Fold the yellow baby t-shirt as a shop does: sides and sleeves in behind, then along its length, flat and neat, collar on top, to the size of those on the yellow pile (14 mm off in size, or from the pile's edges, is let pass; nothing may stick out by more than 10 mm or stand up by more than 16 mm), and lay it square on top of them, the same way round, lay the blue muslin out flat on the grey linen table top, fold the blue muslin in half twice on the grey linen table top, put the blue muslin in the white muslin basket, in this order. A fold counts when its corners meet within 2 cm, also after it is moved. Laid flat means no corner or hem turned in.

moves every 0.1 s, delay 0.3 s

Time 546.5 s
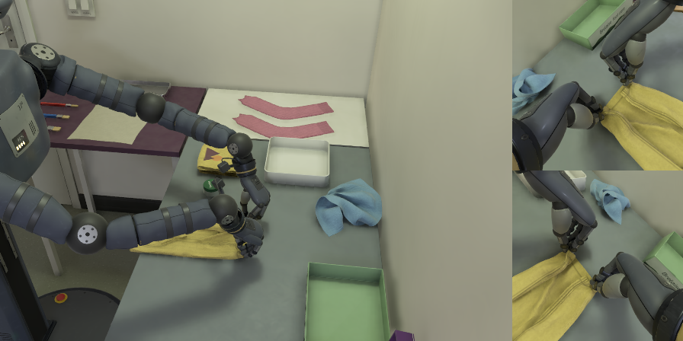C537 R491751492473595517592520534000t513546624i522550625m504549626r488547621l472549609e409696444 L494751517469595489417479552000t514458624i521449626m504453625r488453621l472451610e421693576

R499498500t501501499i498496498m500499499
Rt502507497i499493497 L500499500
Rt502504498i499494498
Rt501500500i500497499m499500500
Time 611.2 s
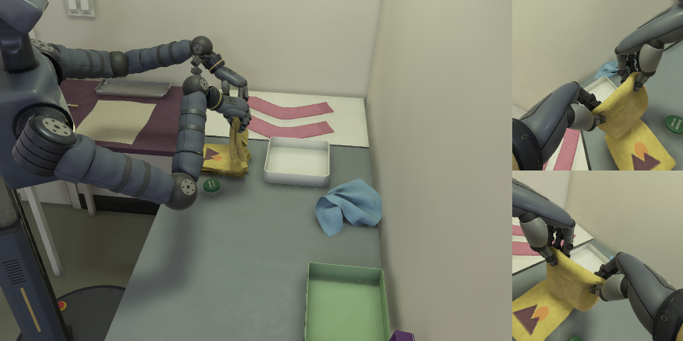C537 R486707579507596526596487524003t515537626i522555627m503555626r487548622l473549609e453701487 L485708604507596474404513524003t515464626i522445627m504446627r487452622l472451610e382686637

R511502505500504500500 L516502506500504500500
R509503504501504500500 L516502505500504499500
R508507503501503499500 L514503504501504500500
R508511502500502499500 L511505503501503500500
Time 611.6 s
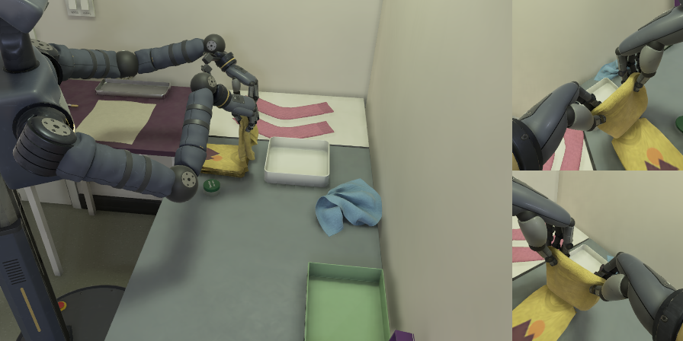C537 R493708582509596525598487517003t515537626i522555627m503555626r487548622l473549609e453698492 L493708608505596474406513530003t515464626i522445627m504446627r487452622l472451610e390684632

R506514502 L509511502500502500500
R503515501e500502498 L508515502
R501514501 L506516502500501499500
R501512500 L503515501
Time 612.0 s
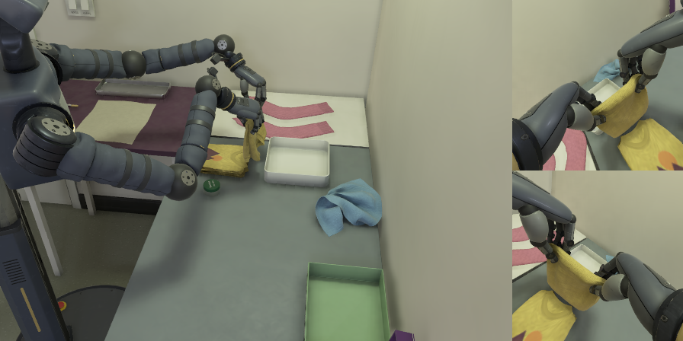C537 R497712583510596525598486513003t515537626i522555627m503555626r487548622l473549609e452698494 L498710609504596474407513536003t515464626i522445627m504446627r487452622l472451610e397682628

R500511499 L500513501
R499510499500501499500 L499511500
R499508500 L499510500
R500508500 L500509500500500499500
